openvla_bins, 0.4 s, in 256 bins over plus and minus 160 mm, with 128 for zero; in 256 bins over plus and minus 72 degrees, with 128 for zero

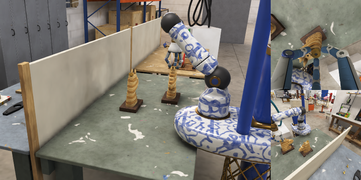R 243 -152 1599, -3 94 34, 98 -3 17, 35, tips 0 -25 146, 22 13 146, -23 15 147. Base. Camera 627, 3 -94 -35

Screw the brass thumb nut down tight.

128 126 127 128 128 128 65 128 128 128 128 127 129 129 126 128 128 128 128
